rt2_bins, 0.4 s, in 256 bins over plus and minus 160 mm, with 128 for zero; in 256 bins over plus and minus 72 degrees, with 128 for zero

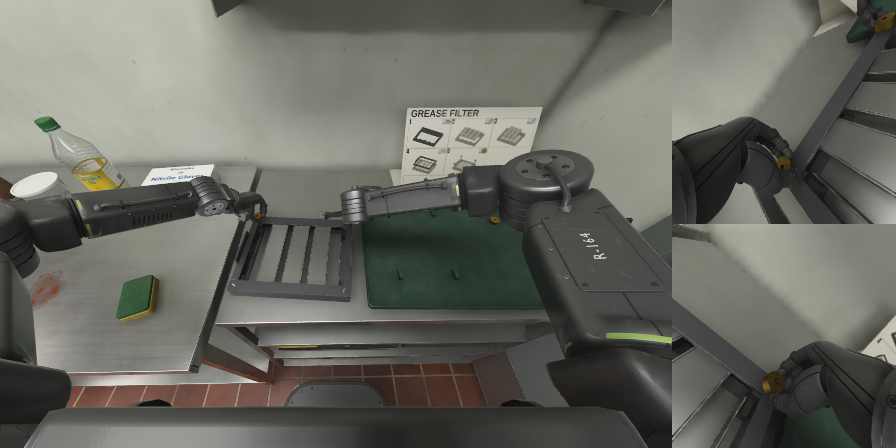R 569 -43 52, 4 -1 -100, 99 -10 4, 15, tips 13 27 104, 20 59 106, 5 50 103, -8 36 47, -18 35 43. L 586 237 52, 3 -2 -100, -93 38 -4, 15, tips 16 -27 104, 19 -52 103, 5 -57 105, -8 -36 47, -18 -35 43. Base. Head 0 50. Camera 132 1 571, 63 0 -77, 0 -100 0

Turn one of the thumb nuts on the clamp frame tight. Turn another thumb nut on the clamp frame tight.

0 128 128 130 128 128 128 188 129 124 128 128 132 128 127 131 128 128 128 128 128 128 128 128 128 130 128 128 128 186 127 131 128 128 125 128 128 123 128 128 128 128 128 128 128 128 128 128 128 128
